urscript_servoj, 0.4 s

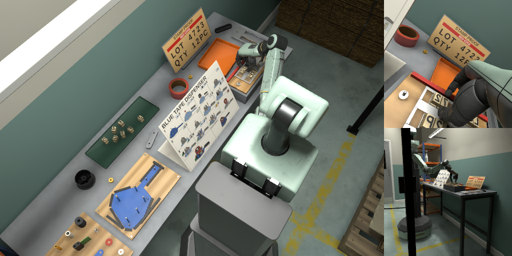R joints -23 43 69 33 -92 -55, 657 376 962, 0 2 -100, 8 100 2, 14, tips 20 33 149, 21 80 151, 8 52 81, -14 50 72. Torso joints 651. Base. Camera -392 -62 2296, 40 30 -87, 57 -82 -2
servoj([-0.3988, 0.7564, 1.2004, 0.5803, -1.6068, -0.9667])
rq_move(224)
set_thumb([0.020, 0.033, 0.149])
set_index([0.021, 0.080, 0.151])
set_middle([0.008, 0.052, 0.081])
set_ring([-0.014, 0.050, 0.072])
set_torso([0.651])
set_base([0.000, 0.000, 0.0000])

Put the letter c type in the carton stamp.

servoj([-0.4020, 0.7896, 1.2695, 0.5817, -1.6876, -0.9054])
set_index([0.020, 0.080, 0.151])
set_middle([0.008, 0.053, 0.086])
set_ring([-0.014, 0.048, 0.078])
